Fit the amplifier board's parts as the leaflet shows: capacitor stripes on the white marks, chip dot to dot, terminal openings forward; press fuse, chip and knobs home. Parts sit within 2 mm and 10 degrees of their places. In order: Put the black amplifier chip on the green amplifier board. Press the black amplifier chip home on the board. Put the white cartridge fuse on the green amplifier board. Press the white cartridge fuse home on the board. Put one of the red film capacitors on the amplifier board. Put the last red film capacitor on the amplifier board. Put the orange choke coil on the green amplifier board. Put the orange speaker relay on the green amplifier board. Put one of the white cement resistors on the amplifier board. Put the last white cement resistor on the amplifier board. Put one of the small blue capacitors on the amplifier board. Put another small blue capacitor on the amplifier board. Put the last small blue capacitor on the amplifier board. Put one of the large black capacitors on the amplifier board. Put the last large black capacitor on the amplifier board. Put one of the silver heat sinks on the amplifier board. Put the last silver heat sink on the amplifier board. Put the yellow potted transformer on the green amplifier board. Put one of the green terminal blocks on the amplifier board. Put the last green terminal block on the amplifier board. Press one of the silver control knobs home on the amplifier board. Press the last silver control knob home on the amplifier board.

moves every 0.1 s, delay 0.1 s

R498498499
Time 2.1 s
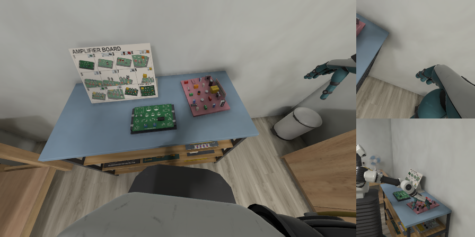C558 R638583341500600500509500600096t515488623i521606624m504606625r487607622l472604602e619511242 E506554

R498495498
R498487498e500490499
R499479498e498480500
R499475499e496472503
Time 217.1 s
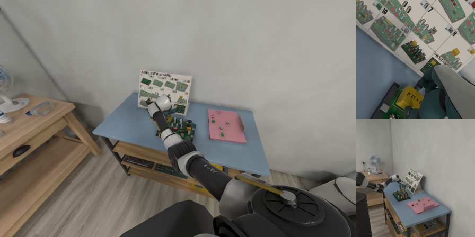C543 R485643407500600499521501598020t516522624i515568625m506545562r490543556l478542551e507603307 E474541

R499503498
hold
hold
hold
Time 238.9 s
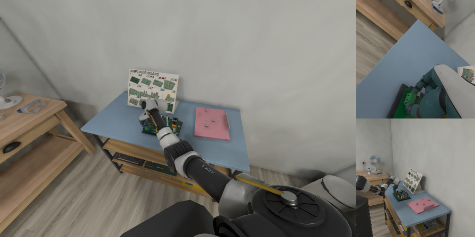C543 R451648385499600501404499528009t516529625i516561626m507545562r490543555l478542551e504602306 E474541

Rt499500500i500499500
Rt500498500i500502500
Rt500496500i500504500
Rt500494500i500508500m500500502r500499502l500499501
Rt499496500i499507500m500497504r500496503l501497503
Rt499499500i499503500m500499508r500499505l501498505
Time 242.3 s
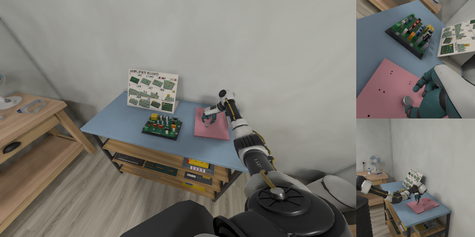C543 R554644395500600500403500525017t515524625i515569625m506544574r490540566l479539559e571598313 E474541

R499502498
R499506498
R499510498
R499510498
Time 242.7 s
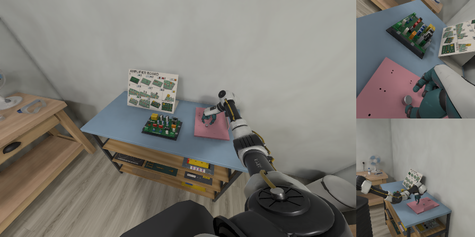C543 R554646395500600500403500525017t515524625i515569625m506544574r490540566l479539559e571598313 E474541

R499509498
R499508498
R499504498
hold
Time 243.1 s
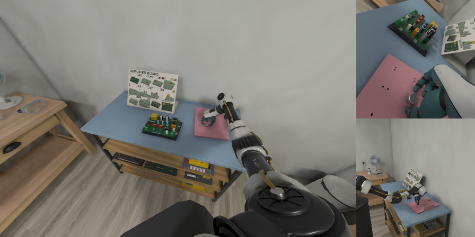C543 R554650395500600500403500524017t515524625i515569625m506544574r490540566l479539559e569599313 E474541

hold
R500498499
hold
hold
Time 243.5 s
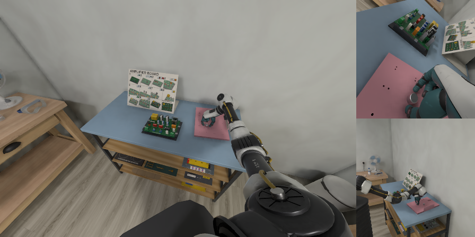C543 R554651395500600500403500525017t515524625i515569625m506544574r490540566l479539559e569599313 E474541

hold
Rt500506500i500495500
hold
Rt500506500i500495500
Rt500505500i500495500
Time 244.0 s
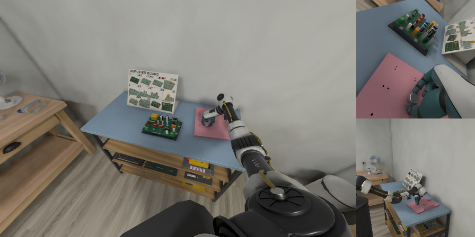C543 R554651395500600500403500525010t515529625i515565625m506544574r490540566l479539559e569599313 E474541

Rt500505500i501495500
Rt500501500i500499500
Rt501505498i501495498m500500499r500500499
Rt501510497i501491497m500500497r500500497l500500497
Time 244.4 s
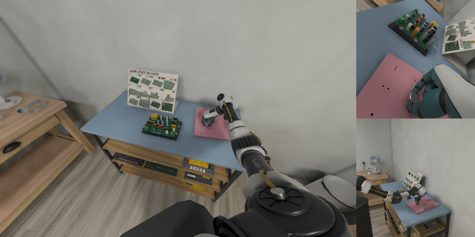C543 R554651395500600500403500525008t515531625i515563626m506544574r490540566l479539559e569599313 E474541

R499493498t501511497i501490497
R498484498m500500497r500500497l501500497
R491474497t501510497m500500497r500500497l501501498
R481467495m500500497l501501498
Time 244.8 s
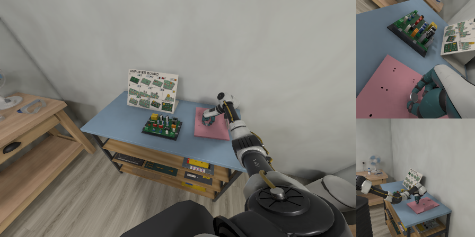C543 R553648395500600500403500525006t515532624i515562625m506544571r490540562l479539556e570599313 E474541

R467468494m500500497r500500497l500500498
R455474493m500500497l500500498
R444482492m500500497r500501497l500500498
R439489491
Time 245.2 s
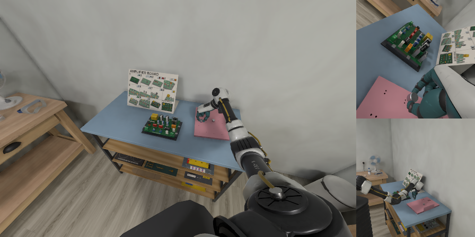C543 R540637393500600501403500525005t515533624i515562625m506544567r490540559l479540553e568601312 E474541

R435493490m500500497r500501498l500501498
R433496490
R433497490m500501498r499501499
R432498489
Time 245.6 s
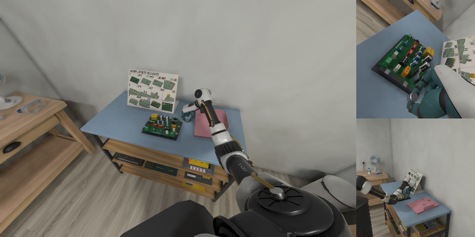C543 R515635390500600500403500525005t515533624i515562625m507544564r490541557l478541551e554608311 E474541

R432498490
R432499490t502510497m500500499r500501499l500501500
R434499490
R438501490
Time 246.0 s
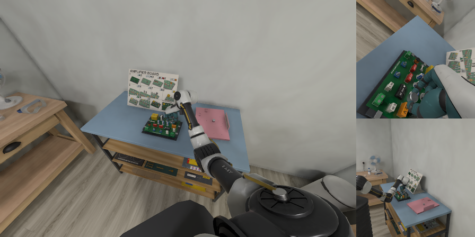C543 R489635386500600500403500525006t515533624i515562625m507545563r490542556l478542551e533610310 E474541

R443503491
R449507492
R459510494
R475512495
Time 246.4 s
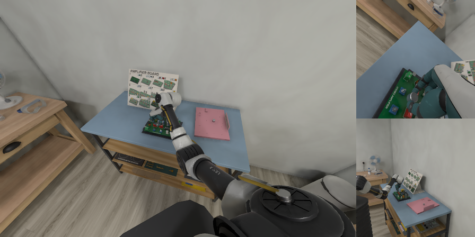C543 R468638383500600500403500524006t515533624i515562625m507545562r490543556l478542551e515608307 E474541

R488510497
R496506498
hold
R499500498
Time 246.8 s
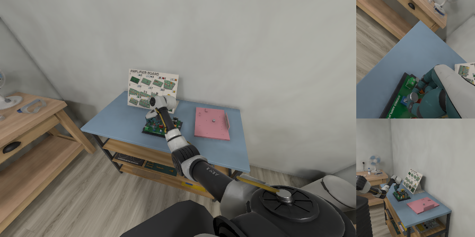C543 R463642383500600500403500525006t515533624i515562625m507545562r490543556l478542551e511607305 E474541

hold
hold
hold
R501499499500500502500
R502500499500500503500
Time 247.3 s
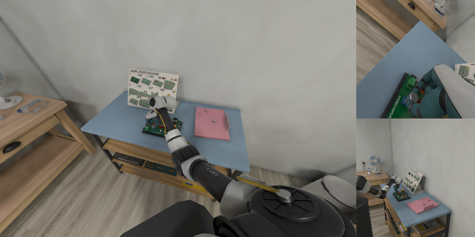C543 R463642383500600500403500525006t515533624i515562625m507545562r490543556l478542551e511608305 E474541

R502501499
R500501499
R499502499
R499502499
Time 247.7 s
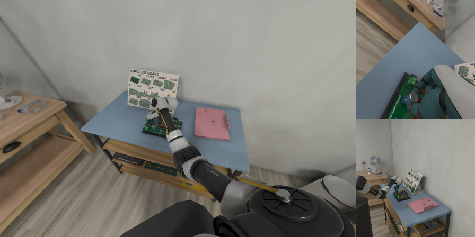C543 R463643383497600500403497525006t515533624i515562625m507545562r490543556l478542551e512608305 E474541

R500503499
R500503498
hold
hold
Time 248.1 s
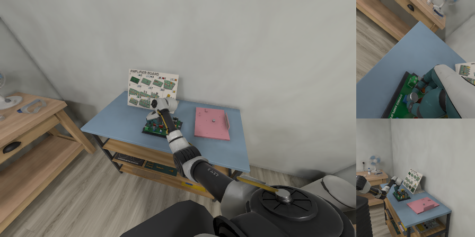C543 R463645383497600500403498525006t515533624i515562625m507545562r490543556l478542551e512609305 E474541

hold
R500499499t501513496i502487496m500500501
R500500499t503524491i504476490m500500502r500500501l501499501
R500501499t505535483i507466482
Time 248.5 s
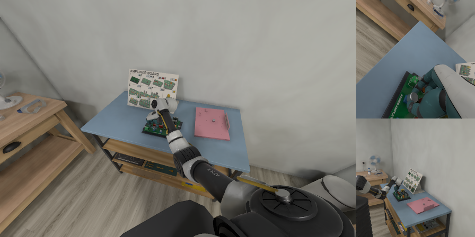C543 R463645383497600500403497525005t515533624i515562625m507545563r490543556l478542551e512609305 E474541

R500501499t505535483i507466482m500500501
R500502499i507466482m500500499r500501499l500501499
R499504499
R499506499
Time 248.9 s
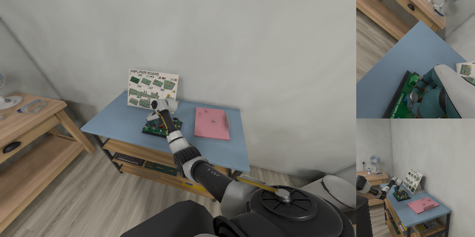C543 R463646383497600500403497525004t515534624i516561625m507545563r490543557l478542551e512609305 E474541

R499508498
R500511498
R500514498
R500514498
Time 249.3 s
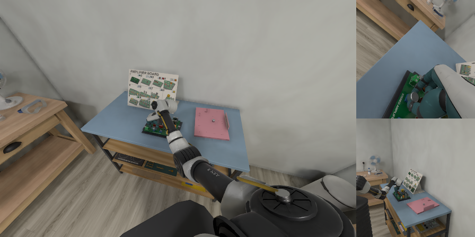C543 R463647384497600501403497525004t515534624i516560625m507545563r490543556l478542551e512609306 E474541

hold
hold
R500505498
R500499498
R499496498
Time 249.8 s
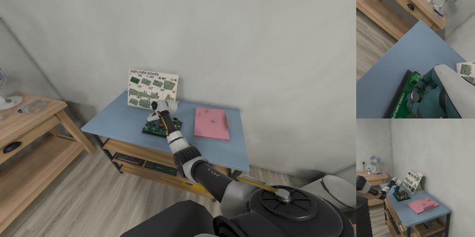C543 R463648384497600501403497525004t516534624i516560625m507545563r490543556l478542551e512609306 E474541

R499494498
R499493498
hold
hold
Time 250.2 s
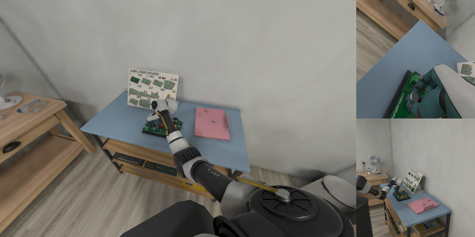C543 R463647382498600500403498525004t516534624i516560625m507545563r490543556l478542551e512609304 E474541

R500497498t501519493i503482493
R500499498t501500500i500499500
Rt500498500i500502500
R500497499t500496500i500504500
R500489499t500492500i500507500m500500502r500499502l500499501
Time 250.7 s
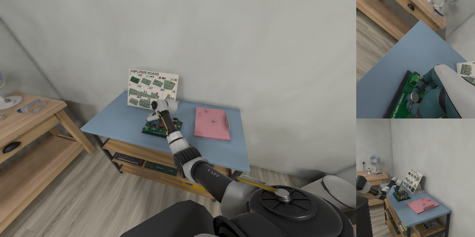C543 R463647382497600500403497525007t516531624i515562625m507545563r490543556l478542551e513609304 E474541

R502478500500501500500i500508500m500500504r500500504l501497503
R511467502500503500500t500496500i500503500m500500506r500499504l500499504
R523463504500506500500m500500506l501498504
R542473508500510499500m499500506r500497504l500499505
